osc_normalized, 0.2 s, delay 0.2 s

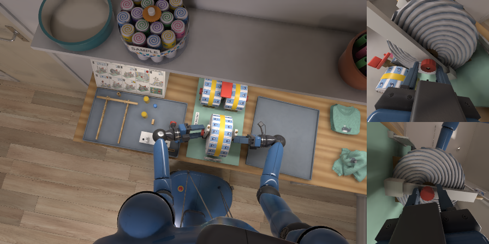R 432 -87 125, -12 99 -3, -32 0 95, 46. L 443 96 119, 34 -91 -24, -60 -1 -80, 46. Base. Camera 208 147 1312, 22 4 -98, 19 -98 0

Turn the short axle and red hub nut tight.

[0.001, 0.003, -0.002, 0.003, -0.037, 0.001, 0.43, 0.000, 0.000, 0.000, -0.007, 0.022, 0.001, 0.42, 0.000, 0.000, 0.000]
